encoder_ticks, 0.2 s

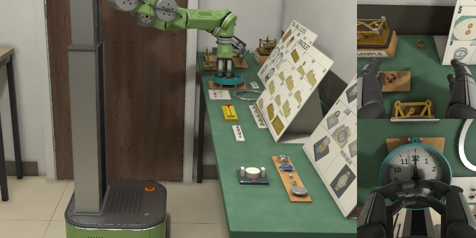R joints -28 -9 70 24 32 -103 150, 469 12 36, 0 0 -100, 1 -100 0, 3, tips 18 -10 130, 18 9 131, -18 6 130, -18 -6 130. L joints 25 -27 51 66 46 -50 62, 591 329 95, 82 -3 -57, -4 -100 0, 126, tips 18 79 144, 18 -79 144, -18 -79 144, -18 79 144. Torso joints 796. Base. Camera 268 -2130 587, 0 94 -33, 100 0 2
1725,1947,2847,2325,2414,870,3757,3,18,-10,130,18,9,131,-18,6,130,-18,-6,130,2328,1746,2632,2794,2572,1475,2754,126,18,79,144,18,-79,144,-18,-79,144,-18,79,144,796,0,0,2048

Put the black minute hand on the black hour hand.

1725,1948,2845,2324,2414,871,3756,0,18,-10,130,18,9,131,-18,6,130,-18,-6,130,2328,1747,2632,2793,2572,1475,2754,126,18,78,144,18,-79,144,-18,-79,144,-18,79,143,795,0,0,2048
